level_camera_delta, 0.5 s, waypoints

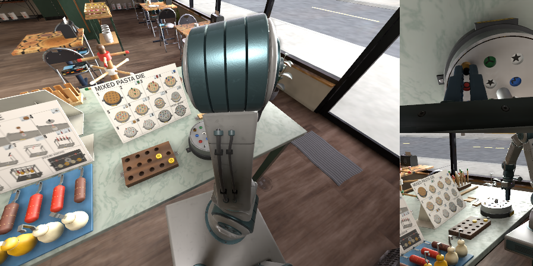R 123 535 425, 0 100 0, -91 0 -40, 8. Camera 627, 0 77 63, 100 0 0

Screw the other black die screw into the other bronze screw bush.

R502500500501594500492
